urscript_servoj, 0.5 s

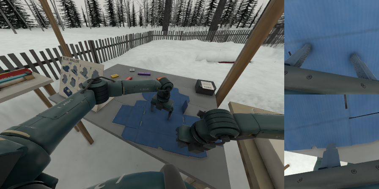R joints 98 43 -108 134 -103 65 -89, 334 -89 55, 14 22 -96, 5 -98 -22, 0. L joints 82 10 -92 71 -97 84 -140, 519 10 15, 1 -1 -100, -36 -93 0, 99. Torso joints 302. Base. Head 14 37. Camera 111 21 464, 77 20 -61, 25 -97 0
servoj([1.7070, 0.7538, -1.8793, 2.3360, -1.8061, 1.1275, -1.5503]) # right
rq_move(255) # right
servoj([1.4332, 0.1735, -1.6058, 1.2320, -1.6873, 1.4602, -2.4428]) # left
rq_move(24) # left
set_torso([0.302])
set_base([0.000, 0.000, 0.0000])
set_head([0.2505, 0.6532])

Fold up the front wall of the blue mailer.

servoj([1.6590, 0.3869, -1.9080, 2.1522, -1.6644, 1.2656, -1.3924]) # right
rq_move(254) # right
servoj([1.4162, 0.1687, -1.6172, 1.2213, -1.6948, 1.4452, -2.4480]) # left
rq_move(23) # left
set_torso([0.299])
set_base([0.000, 0.000, 0.0003])
